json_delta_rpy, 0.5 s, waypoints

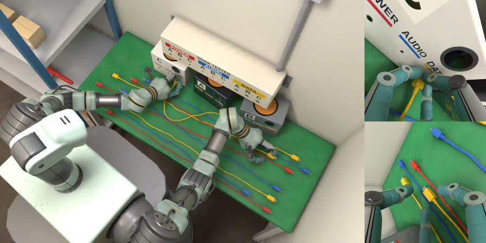R 552 -287 48, 16 -72 -67, -14 66 -74, 44, tips 0 -30 146, 26 15 147, -26 15 147. L 580 191 56, 88 -8 -47, 47 -4 88, 4, tips 0 1 143, 13 -7 145, -13 -4 144. Base. Camera 60 -323 1372, 27 26 -93, 63 -77 -3

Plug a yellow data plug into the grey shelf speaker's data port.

{"right": {"position": {"x": 12.2, "y": -10.1, "z": -21.1}, "rotation": {"roll": 5.2, "pitch": 1.3, "yaw": -3.5}, "grip": 0.20, "thumb": {"thumb_x": 0.0, "thumb_y": 6.9, "thumb_z": 0.0}, "index": {"index_x": -8.1, "index_y": -4.8, "index_z": 0.1}, "middle": {"middle_x": 8.1, "middle_y": -4.8, "middle_z": 0.1}}, "left": {"position": {"x": 6.3, "y": 0.0, "z": 0.5}, "rotation": {"roll": -0.1, "pitch": -0.4, "yaw": -0.1}, "thumb": {"thumb_x": 0.0, "thumb_y": -10.8, "thumb_z": -6.9}, "index": {"index_x": -23.0, "index_y": 12.6, "index_z": -14.3}, "middle": {"middle_x": 23.0, "middle_y": 9.0, "middle_z": -14.0}}, "base": {"forward": -0.1, "left": -0.1, "turn_left": 0.0}}
